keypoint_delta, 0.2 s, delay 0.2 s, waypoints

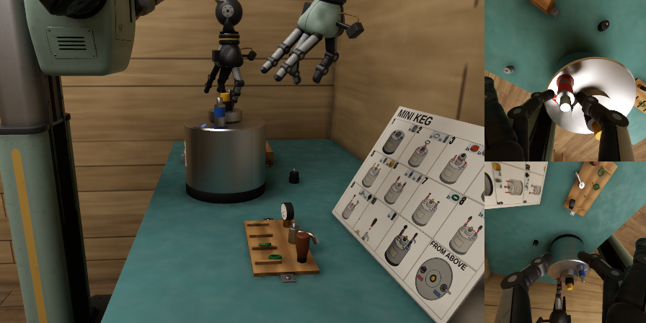R 136 47 809, -19 95 25, -81 0 -59, 39, tips 0 -29 145, 23 102 129, 0 27 147, -23 100 131. L -37 128 1146, 0 100 0, 55 0 -84, 34, tips 0 26 144, 23 -103 129, 0 -25 147, -23 -102 129. Base. Camera 388, 0 28 96, 100 0 0

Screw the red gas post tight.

R500500500503500503496500497t500500500i500499501m500500500r500503497 L499501499519500536481500465t500500500i500500501m500500500r500500500 B501501500
